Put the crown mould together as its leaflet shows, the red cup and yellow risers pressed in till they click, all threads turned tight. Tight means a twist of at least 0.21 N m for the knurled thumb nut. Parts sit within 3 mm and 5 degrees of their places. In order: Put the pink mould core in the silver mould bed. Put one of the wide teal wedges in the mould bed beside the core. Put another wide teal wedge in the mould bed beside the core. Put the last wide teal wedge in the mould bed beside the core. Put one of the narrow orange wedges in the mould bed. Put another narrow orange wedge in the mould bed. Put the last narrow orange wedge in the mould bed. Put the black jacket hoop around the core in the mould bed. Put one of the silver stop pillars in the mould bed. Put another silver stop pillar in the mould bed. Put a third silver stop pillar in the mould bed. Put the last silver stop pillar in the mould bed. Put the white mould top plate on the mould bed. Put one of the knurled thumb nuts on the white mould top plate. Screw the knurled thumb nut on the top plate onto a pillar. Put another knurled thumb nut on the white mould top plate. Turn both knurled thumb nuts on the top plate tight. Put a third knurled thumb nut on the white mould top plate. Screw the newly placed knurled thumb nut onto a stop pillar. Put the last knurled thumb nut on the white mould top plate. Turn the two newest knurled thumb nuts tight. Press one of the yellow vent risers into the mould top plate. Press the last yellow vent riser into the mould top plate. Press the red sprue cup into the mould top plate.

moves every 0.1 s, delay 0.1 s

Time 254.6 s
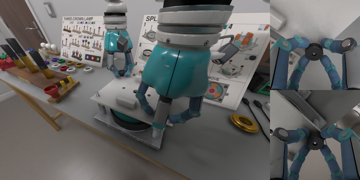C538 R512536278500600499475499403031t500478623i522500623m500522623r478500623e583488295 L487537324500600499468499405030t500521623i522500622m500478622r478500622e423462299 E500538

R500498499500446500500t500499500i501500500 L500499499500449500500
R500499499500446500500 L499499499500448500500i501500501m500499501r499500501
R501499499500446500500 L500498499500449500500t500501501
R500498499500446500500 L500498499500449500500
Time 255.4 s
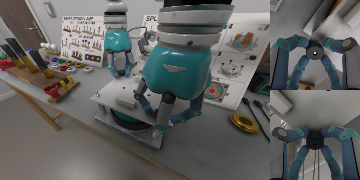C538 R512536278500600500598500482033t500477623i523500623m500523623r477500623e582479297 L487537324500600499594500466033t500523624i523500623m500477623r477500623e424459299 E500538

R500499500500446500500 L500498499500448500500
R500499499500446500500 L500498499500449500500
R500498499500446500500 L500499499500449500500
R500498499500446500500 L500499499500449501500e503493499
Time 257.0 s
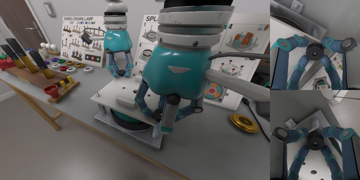C538 R512536278500600500400500507033t500477623i523500623m500523623r477500623e581466298 L487537324500600499423500564033t500523624i523500623m500477623r477500623e429451298 E500538

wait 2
R500499499500500500500
hold
Rt500504500i496500500m500495500r505500500 Lt500494500i494500500m500506500r505500500
R500498499500501500500
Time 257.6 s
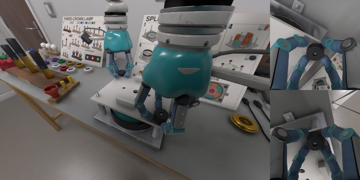C538 R512537278500600500400500497032t500477623i523500623m500523623r477500623e581466298 L487537324500600499424500565031t500522624i522500624m500477623r478500623e429451298 E500538

R500498499500502500500t500504500i496500500m500494500r505500500 Lt500494500i494500500m500506500r506500500
R500499499500503500500t500504500i496500500m500494500r505500500 Lt500498499i494500499r501500499
R500499499500515500500t500504500i496500500m500499499r500500499 Lt500494497i492500496m500509496r509500496
R500499499500535500500t500499500i498500500r500500499 Lt500484492i479500488m500522488r522500488
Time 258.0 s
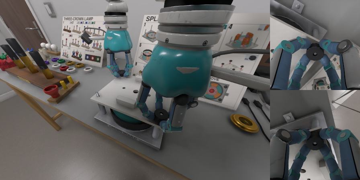C538 R512536278500600500400500508025t500481623i519500623m500519624r480500624e581467298 L487537324500600499424500565024t500519624i518500624m500481624r480500623e429451298 E500538

R500499499500549500500t500508496i488500494m500484492r515500493 L500499500500502500500t500477486i469500479m500532478r532500479
R500499499500554500500t500517491i477500486m500472484r527500485 L500498500500503500500t500475485i468500477m500533476r534500477
R500499499500554500500t500517490i476500485r527500485 L500498499501515499500i468500477
R500498499500554500500t500516491i477500486r525500486e501502500 L500498499501534499500t500477485
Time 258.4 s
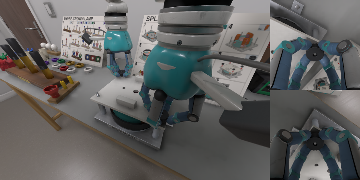C538 R512537278500600499435500576021t500483622i517500622m500518623r482500623e581470298 L487537324500600499431500572021t500516623i517500623m500482623r482500623e428451298 E500538

R500498499501554500500 L500498499500547500500r532500478
R500498499501554500500 L500498499500551500500e498505501
R500498499500554500500 L500498499500552500500
R501498499500553500500 L500498498501551500500
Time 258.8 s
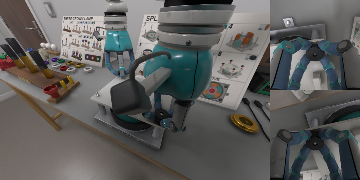C538 R512537278500600500511500599021t500483622i517500622m500518623r482500623e581472298 L487537324500600499498501600021t500516623i516500623m500482623r482500623e427454298 E500538

R501498499500554500500 L500498498501552500500
R501498499500554500500t500517491i476500485m500473484r526500485 L500498498500552500500
R501498499500554500500t500519489i473500482m500470481r528500482 L500498498500552500500
R501498499500554500500t500521487i470500479m500468478r531500479 L500497498500552500500
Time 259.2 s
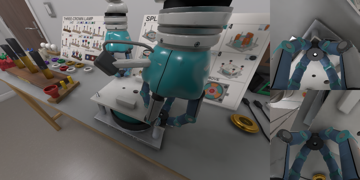C538 R512537278500600499580501561021t500483622i517500622m500517623r483500623e582475297 L487537324500600500569500572021t500517623i516500623m500482623r482500623e425457298 E500538

R501498498500554499500t500522486i469500478m500467477r532500478 L500497498500552500500
R500498498501554499500 L499498498500552500500
R500498498501554500500 L499498498500552500500
R501498498500555500500t500520488i472500481m500470480r529500481 L499498498500553500500
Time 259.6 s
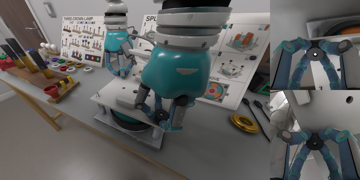C538 R512537278500600500599500483021t500483622i517500622m500517623r483500623e582479297 L487537324500600499600500503021t500517623i517500623m500482623r482500623e424459299 E500538

R501498498500555500500t500517490i476500485m500474484r525500485 L499498498500553500500
R500498498500554500500t500519489i473500483m500471482r528500483 L498498498500552500500e499501500
R500498498500554500500t500521487i470500479m500468479r531500479 L499498498501553500500
R500498498500554500500t500522486i469500478m500467477r532500478 L499498498501553500500
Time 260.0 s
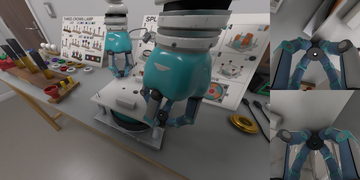C538 R512537279500600499555500417021t500483622i517500622m500517623r482500623e583485296 L487538324500600499573500432020t500517623i516500623m500483622r482500623e424461299 E500538

R500498498501554499500e500507500 L498498498500553500500
R500498498501555499500 L499498499500554500500
R500497498500555500500 L499498499500542500500
R500498498500555500500 L499498499500521500500
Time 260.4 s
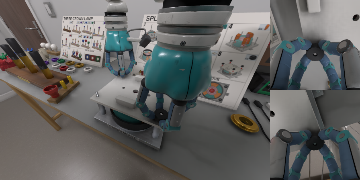C538 R512536278500600500478500402021t500483622i517500622m500517623r482500623e583488295 L488537324500600499511499401021t500517623i517500623m500483622r482500623e423462299 E500538

R500498498500556500500
R499498499500556500500
R499498499500543500500
R500498499501522500500
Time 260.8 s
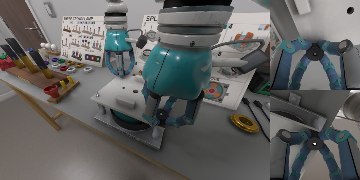C538 R512537278500600499418500443021t500483622i516500622m500517623r482500623e583493294 L487537324500600499505499400020t500517623i516500623m500483622r483500623e423463299 E500538

hold
Lm500531478r532500477
hold
L499498499501504500500t500473482i465500472m500535473r536500472
L499498499501520500500t500471479i462500467m500538468r539500467
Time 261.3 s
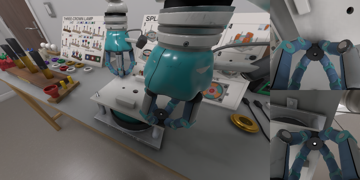C538 R512537278500600500415500447021t500483622i516500622m500517623r482500623e583493293 L487537324500600499504499400020t500517623i517500623m500483622r483500623e423463299 E500538

L499498499500537500500t500470478i461500466m500539467r539500466
L499498499500545500500
L499497499501547500500
L499497499501547500500
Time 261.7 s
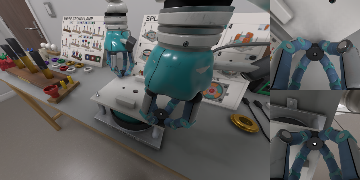C538 R512537278500600500415500448021t500483622i516500622m500517623r482500623e583493293 L487537324500600499453500412020t500517623i517500623m500483622r483500622e422464299 E500538

L499498499500544500500e500498500
L500498502500529500500t500474481i463500468m500542465
Lt500473480i462500467m500542463r541500465
hold
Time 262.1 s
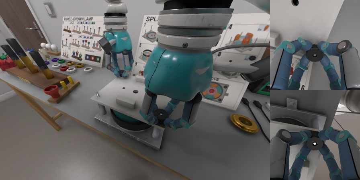C538 R512537279500600500414500448021t500483622i516500622m500517623r482500623e583493293 L487537324500600499417499444020t500515622i515500622m500481623r482500623e423464299 E500538

Lm499541465
hold
Rt500522486m499468478r533500477
Lm499541464
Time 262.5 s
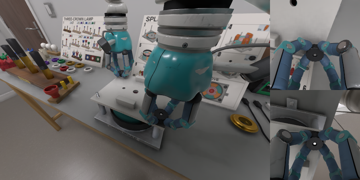C538 R512537279500600500414500448021t500483622i516500622m500517623r482500623e583493293 L487537324500600499417499444020t500515622i516500622m500482623r482500623e423464299 E500538

hold
hold
hold
hold
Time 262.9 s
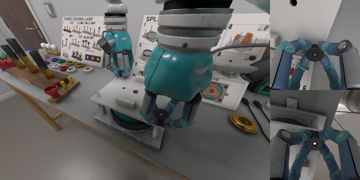C538 R512537279500600500414500448021t500483622i516500622m500517623r482500623e583493293 L487537324500600499417499444020t500515622i516500622m500482623r482500623e423464299 E500538

Rt500516491i477500486m499476486r525500485 Lt500480487i470499479m499533477r532499478
Rt500505498i493500497m500492497r508500497 Lt500494497i490500495m500511495r511500495
Rt500499500i501500500m500501500r499500500 Lt500501500i501500500m500499500r499500500
Rt500498500i502500500m500502500r498500500 Lt500502500i501500500m500498500r498500500
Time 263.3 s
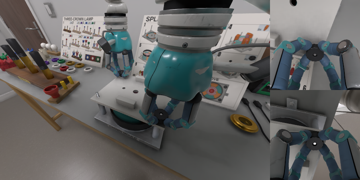C538 R512537278500600500414500448022t500482622i517500622m500518623r482500623e583493293 L487537324500600499417499444022t500517622i517500623m500481623r482500623e423464299 E500538

Rt500497500i503500500m500503500r497500500 Lt500502500i502500500m500497500r497500500
Rt500497500i503500500m500503500r497500500 Lt500503500i504500500m500496500r496500500
Lt500505500i505500500m500496500r496500500
Ri503500500m500503500r497500500 Lt500505500i505500500m500498500
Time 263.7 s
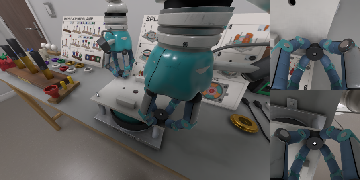C538 R512537278500600500414500448029t500479623i520500622m500521623r478500623e583493293 L487537324500600499416499446029t500520623i521500623m500478623r478500623e423464299 E500538

Rt500498500 L500498499i503500500m500499500
Ri502500500
Ri502500501
hold
R500497499 L500497499
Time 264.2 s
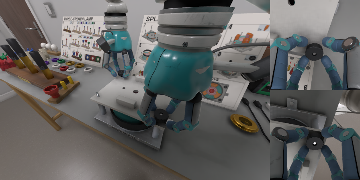C538 R512537278500600500414500448034t500477623i524500623m500524623r476500623e583493293 L487537324500600499416499446035t500524623i524500623m500476623r476500623e423463299 E500538

R500491499 L500488499
R501485502 L497479500500499500500
R504485509 L485472502500496500500
R510486516 L473470505500493500500
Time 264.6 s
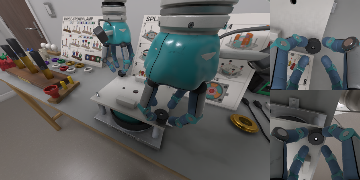C538 R513532280500600500414500448034t500477623i524500623m500524623r476500623e584490294 L484529325500600499418499443035t500524623i524500623m500476623r476500623e419459298 E500538

R520484523 L462473507500488500500
R532482526e536475496 L455477508500485500500
R542485522e545470491 L452480508500484500500
R547488516 L451482509500483500500
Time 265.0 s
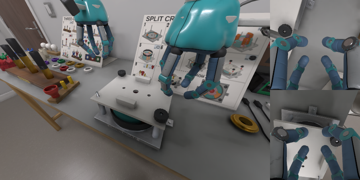C538 R526525291500600500414500448034t500477623i524500623m500524623r476500623e599480292 L466519328500600499431500428035t500524623i524500623m500476623r476500623e404453293 E500538

R551492510 L451482509500483500500
R553495505 L451483509500484500500
R554497501 L451485509500484501500e472492482
R553498498 L451486508500484501500e477490483
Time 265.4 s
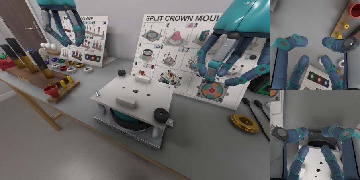C538 R549523294499600500414500448034t500477623i524500623m500524623r476500623e621476279 L444512333500600499451500413035t500524623i524500623m500476623r476500623e390449286 E500538

R553500495500499499500 L452486508500486500500
R553501493 L456488508500489500500
R553502492 L466493506500493500500
R553503490 L478496504
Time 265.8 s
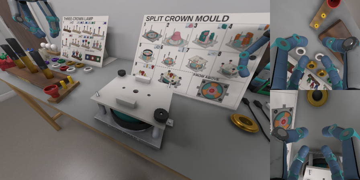C538 R573524292500600500415500448034t500477623i524500623m500524623r476500623e638469258 L426508336501600499467500406035t500524623i524500623m500476623r476500623e382448279 E500538

R552503489 L490497501
R552503488499500500500
R551504486
R551504485
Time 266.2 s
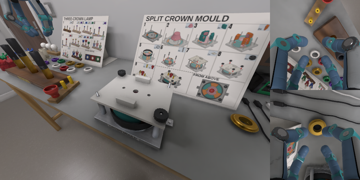C538 R596526287499600500415499448034t500477623i524500623m500524623r476500623e645457236 L423508337501600499467499406035t500524623i524500623m500476623r476500623e381448279 E500538

R551504484
R550505483
R550505483
R550505482
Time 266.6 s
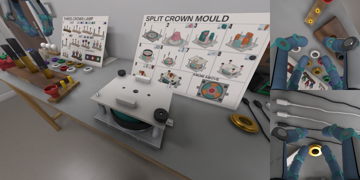C538 R619529280500600500415500448034t500477623i524500623m500524623r476500623e643442220 L423508337501600499467500406035t500524623i524500623m500476623r476500623e381448279 E500538

R550505481
R549506480500499500500
R549506479
R548506478
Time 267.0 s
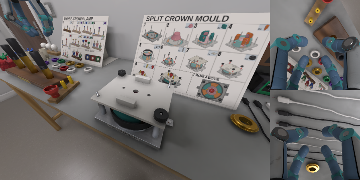C538 R641532272499600500415500447034t500477623i524500623m500524623r476500623e639434213 L423508337501600499467500406035t500524623i524500623m500476623r476500623e381448279 E500538

R547506477
R548506476
R547507475
R546507473
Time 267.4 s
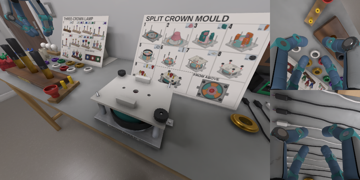C538 R662535261500600500415500447034t500477623i524500623m500524623r476500623e639434212 L423508337501600499467500406035t500524623i524500623m500476623r476500623e381448279 E500538

R545507472
R544507471
R542508470
R541508467
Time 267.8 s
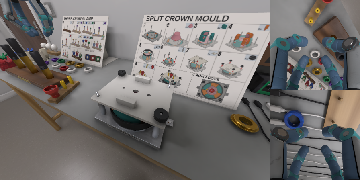C538 R682539249500600500415500447034t500477623i524500623m500524623r476500623e641437212 L423508337501600499467500406035t500524623i524500623m500476623r476500623e381448279 E500538

R538509464
R534510461
R526512458
R517513459
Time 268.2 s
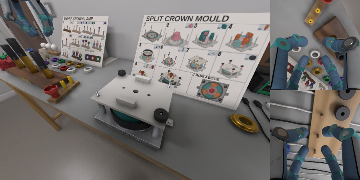C538 R696544232500600501415500447034t500477623i524500623m500524623r476500623e644444214 L423508337501600499467500406035t500524623i524500623m500476623r476500623e381448279 E500538

R508511468
R501507479500500500500
R498503489
R499500496
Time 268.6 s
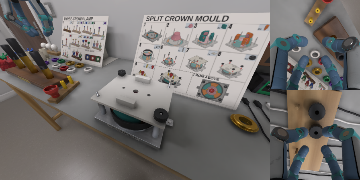C538 R698548222500600501415500447034t500477623i524500623m500524623r476500623e644446214 L423508337501600499467500406035t500524623i524500623m500476623r476500623e381448279 E500538

R500499499
hold
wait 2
R499500501
hold
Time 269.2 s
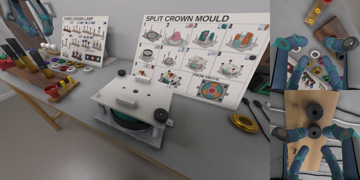C538 R698548222500600500415500447034t500477623i524500623m500524623r476500623e644446214 L423508337501600499467500406035t500524623i524500623m500476623r476500623e381448279 E500538

hold
R501500500
R502506500
R504512499
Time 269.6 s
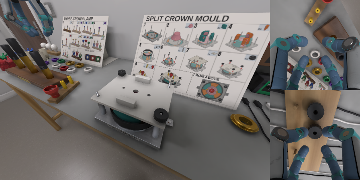C538 R698549222500600501415500447034t500477623i524500623m500524623r476500623e645447215 L423508337501600499467500406035t500524623i524500623m500476623r476500623e381448279 E500538

R503514499
R501513499
R500507499
hold
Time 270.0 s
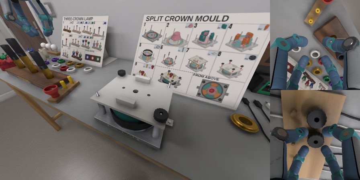C538 R699555222500600500415500447034t500477623i524500623m500524623r476500623e646452217 L423508337501600499467500406035t500524623i524500623m500476623r476500623e381448279 E500538

hold
Rt500503501i495500500m500495500r505500500
Rt500504501i494500500m500494500r506500500
Rt500504501
Rt500506500i494500500m500494500r506500500
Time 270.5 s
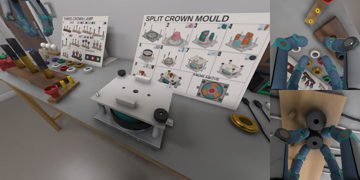C538 R699555222500600500415500447026t500480624i520500624m500519624r480500624e646452217 L423508337501600499467500406035t500524623i524500623m500476623r476500623e381448279 E500538

Rt500506499i494500499m500494499r506500499
Rt500505498i493500497m500493497r507500497
Rt500510494i484500491m500484491r516500491
Rt500516490i477500485m500476485r524500485
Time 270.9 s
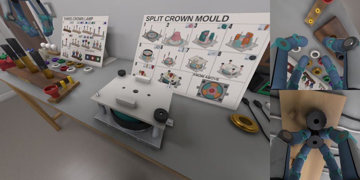C538 R699555222500600500415500447023t500482624i518500623m500518624r482500624e646452217 L423508337501600499467500406035t500524623i524500623m500476623r476500623e381448279 E500538

Rt500517490i476500485m500475485r525500485
Rm500476486r524500486
Ri477500487
hold
R500498500
R501492504
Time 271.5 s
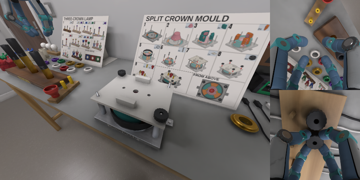C538 R699555222500600500415500447021t500482623i517500623m500517623r483500623e646452217 L423508337501600499467500406035t500524623i524500623m500476623r476500623e381448279 E500538

R501484510500499500500
R497476519500498500500
R492470528500497500500
R483470534500494500500
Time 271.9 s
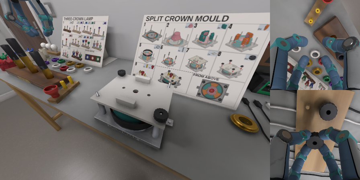C538 R698546231500600500417500445021t500482623i517500623m500517623r483500623e644445215 L423508337500600499467500406035t500524623i524500623m500476623r476500623e381448279 E500538

R473473537500491500500
R465478536500487500500e491481488
R461482534500485501500
R458486531500483501500
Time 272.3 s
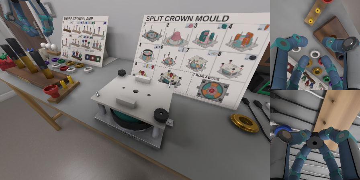C538 R683536247500600500428500431021t500482623i517500623m500517623r483500623e640436210 L423508337500600499467500406035t500524623i524500623m500476623r476500623e381448279 E500538

R456489529500481500500
R454491528500479500500
R452492527500479501500
R452493525500480501500
